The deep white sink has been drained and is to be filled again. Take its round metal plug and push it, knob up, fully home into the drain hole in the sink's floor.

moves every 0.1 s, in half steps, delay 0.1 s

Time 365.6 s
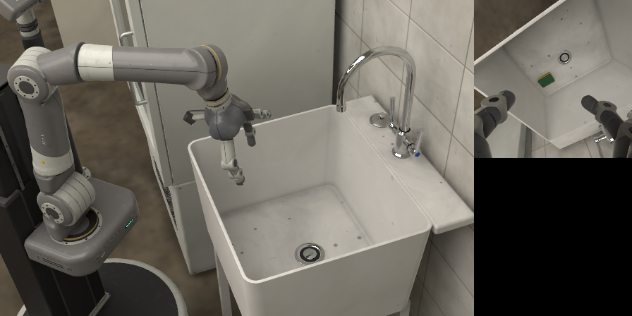C541 R489751544527596509525484596091t500436676i530623658m500549678r470623658e374695555

R553520588500488483500t500510500m500488500
R555520586500488483500t500510500m500488500
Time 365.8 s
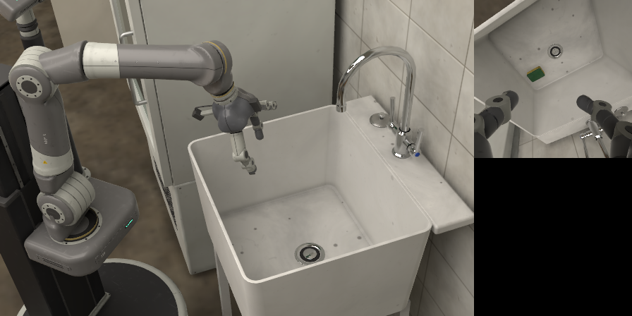C541 R495753554533594510519483597079t500440676i530623658m500543678r470623658e374695556

R555520586500488483500t500510500m500488500
R558520586500488483500t500511500m500495500
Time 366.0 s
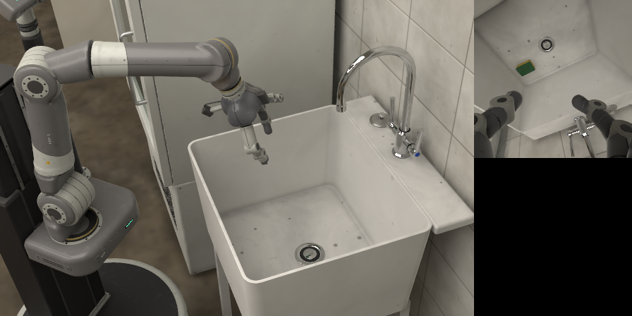C541 R501755563537592511514482597066t500446676i530623658m500536678r470623658e376695556

R559520585500488483500t500511500m500495500
R562518582500488483500t500512500
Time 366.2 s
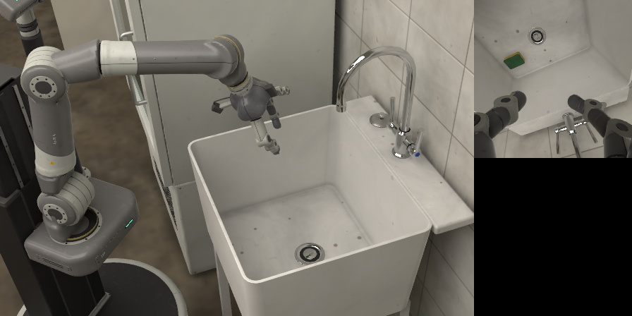C541 R508757573542590513509482598056t500452676i530623658m500531678r470623658e380695556

R565516579499488484500t500512500
R570514577499488484500t500513500
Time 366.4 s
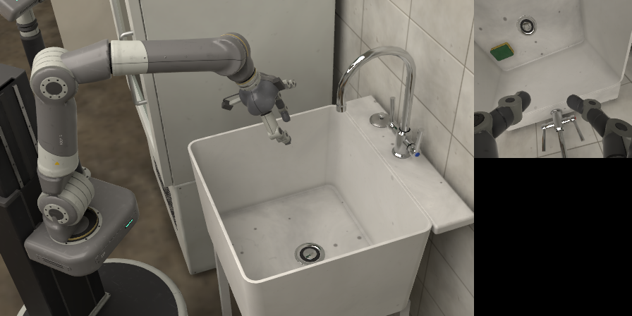C541 R515759582546588514504482598048t500458676i530623658m500529678r470623658e384696556

R573514577497488483500t500503499i500501499m500494499r500501499
R575512572497488483500t500509497i500498502m500484495r500498502
